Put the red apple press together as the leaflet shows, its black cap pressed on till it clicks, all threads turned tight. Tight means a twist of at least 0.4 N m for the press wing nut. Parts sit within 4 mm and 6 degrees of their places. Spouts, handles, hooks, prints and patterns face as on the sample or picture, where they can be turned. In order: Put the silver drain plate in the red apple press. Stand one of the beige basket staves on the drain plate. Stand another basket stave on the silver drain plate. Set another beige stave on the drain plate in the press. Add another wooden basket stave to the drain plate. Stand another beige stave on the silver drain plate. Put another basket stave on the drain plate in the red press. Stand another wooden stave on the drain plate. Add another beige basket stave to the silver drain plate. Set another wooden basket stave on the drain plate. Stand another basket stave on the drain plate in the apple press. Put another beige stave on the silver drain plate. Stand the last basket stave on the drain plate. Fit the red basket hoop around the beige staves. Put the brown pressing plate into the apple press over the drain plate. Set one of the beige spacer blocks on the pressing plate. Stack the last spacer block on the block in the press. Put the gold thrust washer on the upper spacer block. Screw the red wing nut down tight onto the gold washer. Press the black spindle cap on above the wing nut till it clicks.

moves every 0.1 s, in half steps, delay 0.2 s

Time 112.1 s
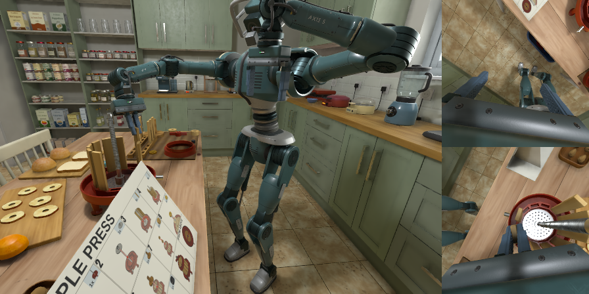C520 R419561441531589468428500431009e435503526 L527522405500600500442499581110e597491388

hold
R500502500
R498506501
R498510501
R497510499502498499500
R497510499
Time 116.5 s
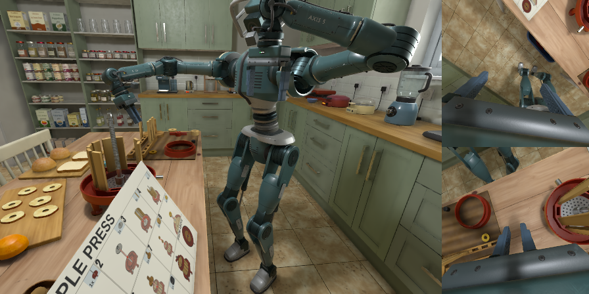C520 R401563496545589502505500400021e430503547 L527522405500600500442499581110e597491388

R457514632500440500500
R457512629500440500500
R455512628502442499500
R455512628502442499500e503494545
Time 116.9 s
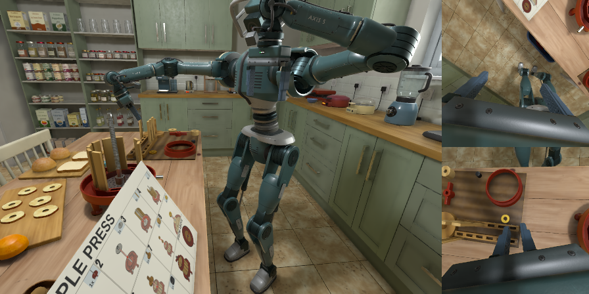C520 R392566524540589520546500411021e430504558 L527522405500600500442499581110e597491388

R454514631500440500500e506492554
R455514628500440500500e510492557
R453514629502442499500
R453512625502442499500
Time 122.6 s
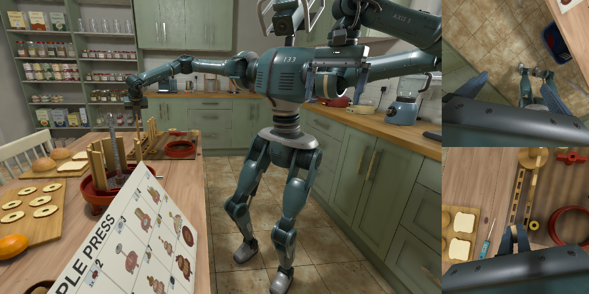C520 R387569528479589541589500545009e452500555 L573522392499600500429499570110e644491388

hold
R498502501499500498500
hold
hold
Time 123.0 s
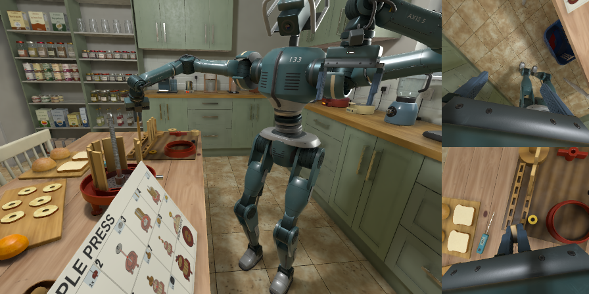C520 R388569526479589540589500546009e453500553 L575522392499600500428499569110e647491389

hold
hold
R506488478500494500500
R512472453500486500500
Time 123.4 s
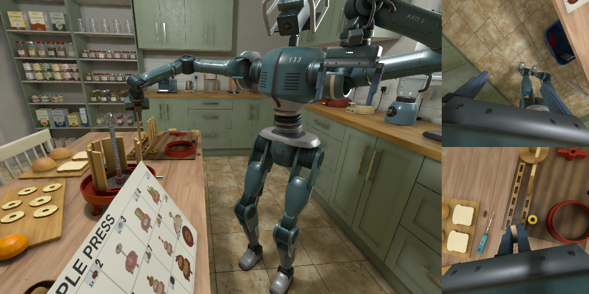C520 R388569526479589540589500546009e453500553 L575522392500600500428499569110e647491388

R519456426500476500500
R524446410500470500500
R527438396500466500500
R528434393500466500500
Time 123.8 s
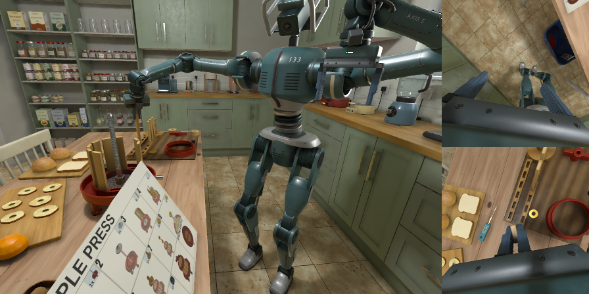C520 R392561511473589536580500560009e452497549 L575522392500600500428499569110e647491388

R530434392500464500500
R530436392500464500500
R528436393501464502500e503462438
R529436391501464502500
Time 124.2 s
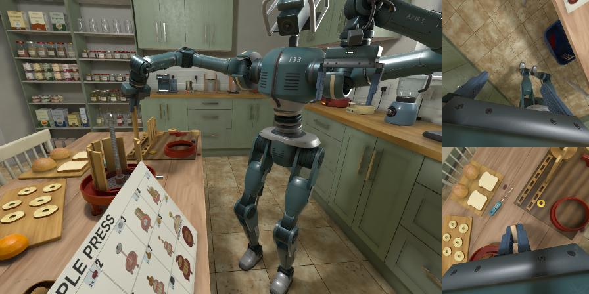C520 R400545485463589527559500581009e452491540 L575522392500600500428499569110e647491388

R528434389500464500500
R529442391500466500500
R524478398500470500500
R519524410500474500500
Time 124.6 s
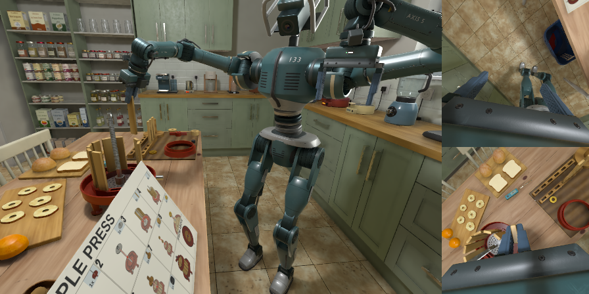C520 R405533464458589518539500592009e454483525 L575522392500600500428499569110e647491388

R509574439500484500500
R500608468
R496610486
R497592490
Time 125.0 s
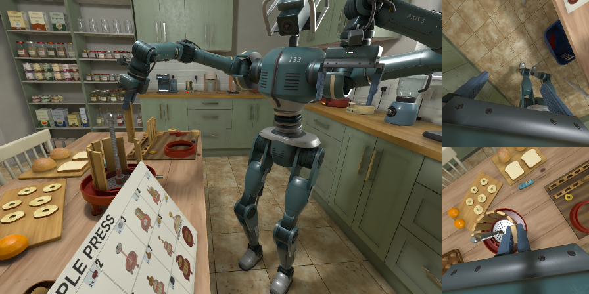C520 R407549450456589513527499596009e455489515 L575522392500600500428499569110e647491388

R498562492
R498536497
R499514498
hold
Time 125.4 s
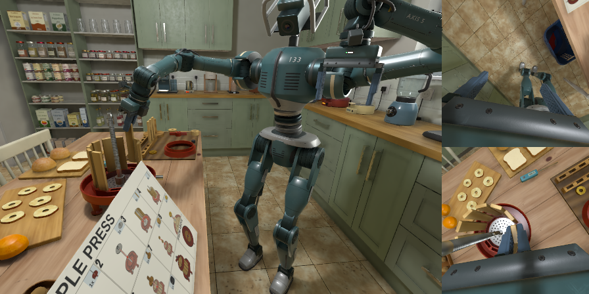C520 R407561449456589513527500596009e455496511 L575522392499600500428499569110e647491388

hold
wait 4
R499500503
hold
hold
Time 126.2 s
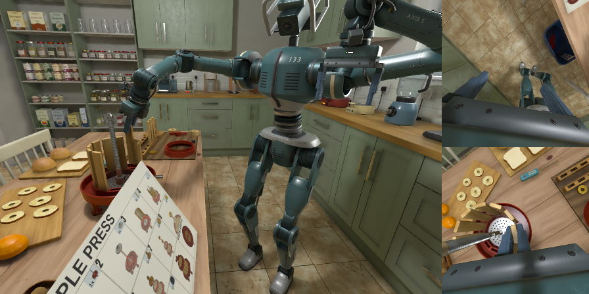C520 R407561449456589513527500596009e455497512 L575522392499600500428499569110e647491388

hold
R500502500
R500506500
R500510500
R500512500
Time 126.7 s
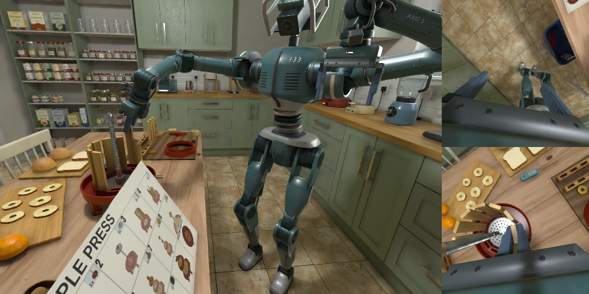C520 R407562449456589513527500596009e454497512 L575522392499600500428499569110e647491388

R498512501499502498500
R498512501
R500510500
R500510500
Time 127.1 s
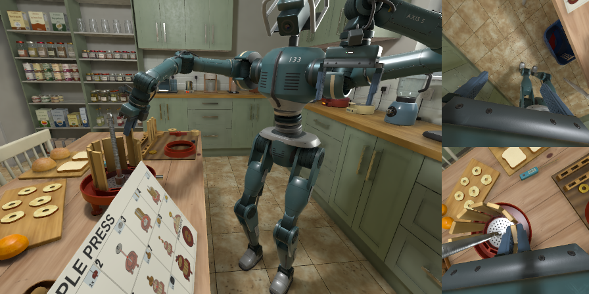C520 R406564449457589513528500596009e454498511 L575522392499600500428499569110e647491388

R500512500
R498512501
R500512500
R500510500
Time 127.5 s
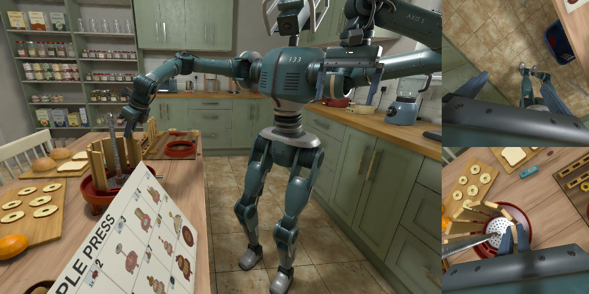C520 R406567449457589513528500596009e454500511 L575522392499600500428499569110e647491388

R500510500
R500510500
R500512500
R500512500
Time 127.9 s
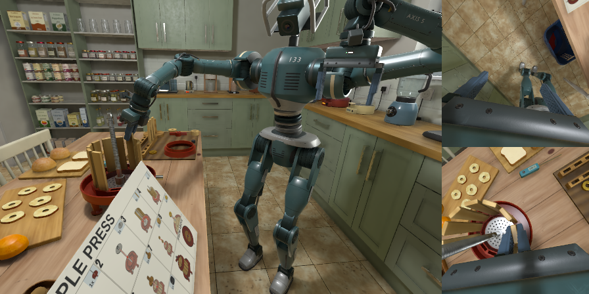C520 R406569449457589513528500596009e454501511 L575522392499600500428499569110e647491388

R500512500
R500510500
R500510500
R500510500
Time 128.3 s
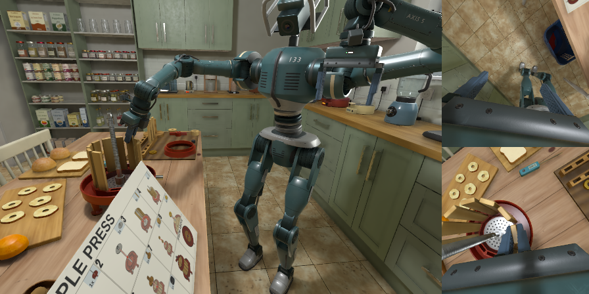C520 R406572449457589513528500596009e454502510 L575522392499600500428499569110e647491388

R500508500
hold
hold
R500502500502500499512
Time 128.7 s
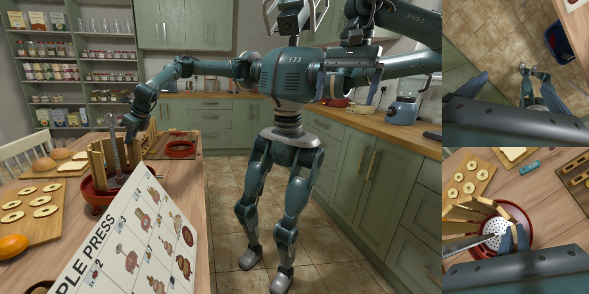C520 R406573449457589513528500596009e455503510 L575522392499600500428499569110e647491388

hold
hold
hold
R500484500
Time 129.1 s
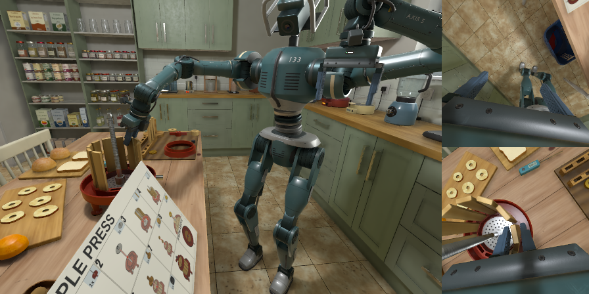C520 R406573449457589514528499596021e455503509 L575522392500600500428499569110e647491388

R500460500
R497436511498504501500
R494426534500510500500
R489444569500520500500
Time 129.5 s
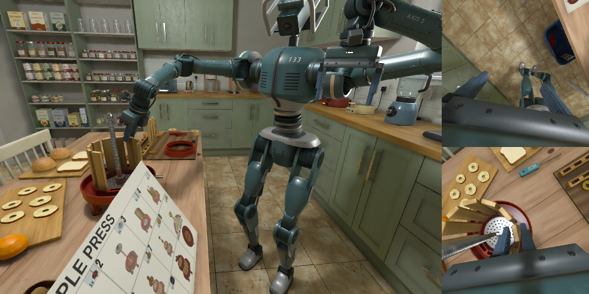C520 R406566450457589513529500596021e454499512 L575522392499600500428499569110e647491388

R484482607500530500500e487478577
R480512632500538500500
R480520639500542500500
R480520639500542500500
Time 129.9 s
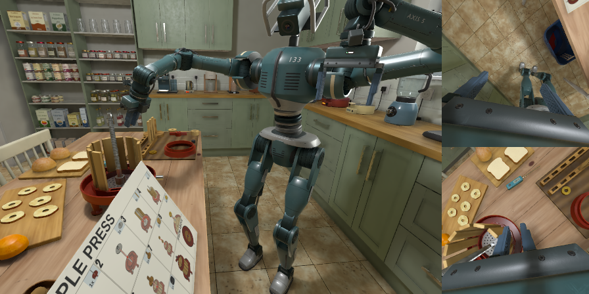C520 R402560474461589523551500586021e452494527 L575522392499600500428499569110e647491388

R480518637500542500500
R480518637500542500500
R480520637502542499500
R479520635502542499500
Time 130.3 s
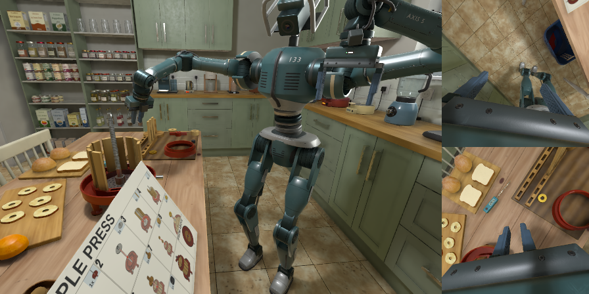C520 R398564500469589533573500568021e452497546 L575522392499600500428499569110e647491388

R480520637500542500500
R480518637500542500500
R481518634500542500500e516508546
R480518632500540500500
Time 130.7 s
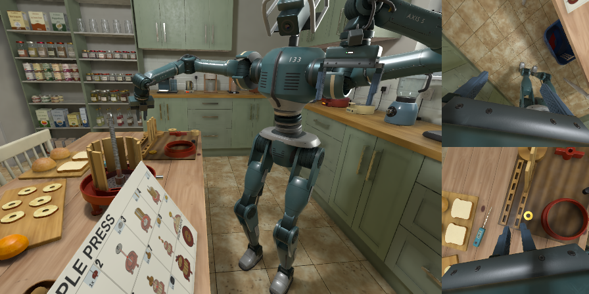C520 R394568530481589541590500543021e455501560 L575522392499600500428499569110e647491388

R480518632501540502500
R483522626503538501500
R485524609502532499500
R489524576500522500500
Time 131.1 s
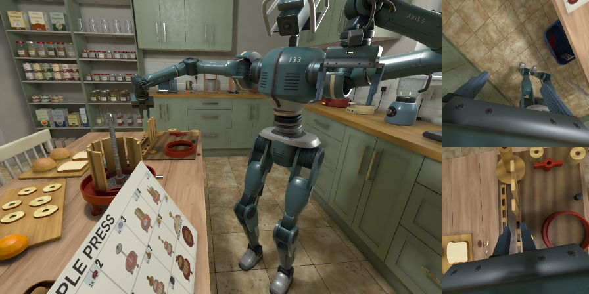C520 R390572558494589545599500514021e458503567 L575522392499600500428499569110e647491388

R494524538
R498518513501502502500
hold
hold
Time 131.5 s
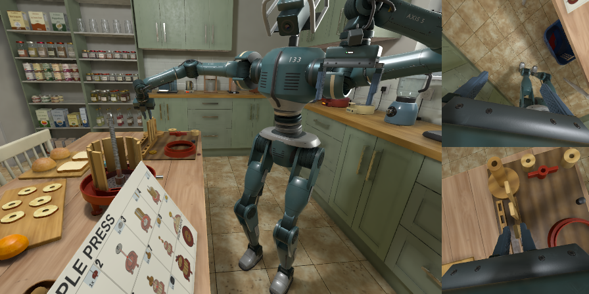C520 R389577569498589545600500503021e457505567 L575522392499600500428499569110e647491388

hold
hold
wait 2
R500518500
R500536500
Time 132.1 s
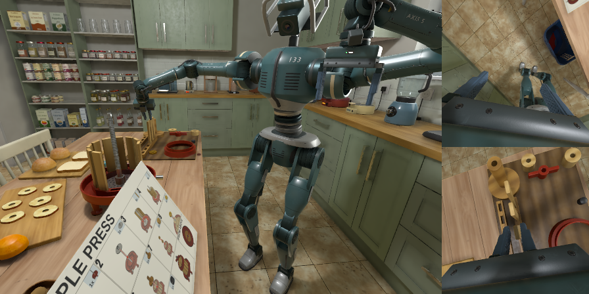C520 R389577569498589546600500503021e457505567 L575522392499600500428499569110e647491388

R500542500
R500536500
R500524500
R500512500
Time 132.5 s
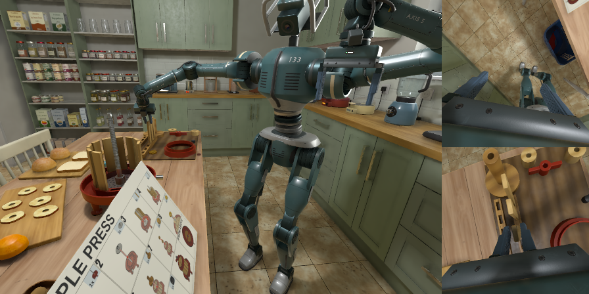C520 R388585569498589546600500503021e456508564 L575522392500600500428499569110e647491388

hold
hold
R500500500499500498478
hold
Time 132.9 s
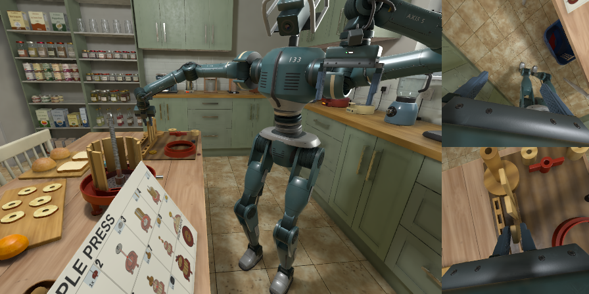C520 R388587569498589546600500503021e456509563 L575522392499600500428499569110e647491388

hold
hold
hold
hold
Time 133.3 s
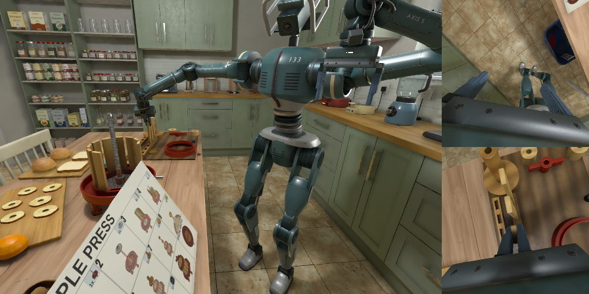C520 R388587569499589545600500503009e456509563 L575522392499600500428499569110e647491388

R500476500
R500448500
R500422500
R498402501501500502500
R497384499
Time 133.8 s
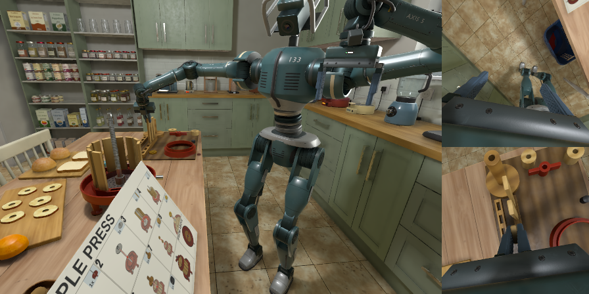C520 R389577569499589545600500504009e457506567 L575522392500600500428499569110e647491388

R499374498
R500370488502496499500
R504380472502490499500
R511412431503472501500
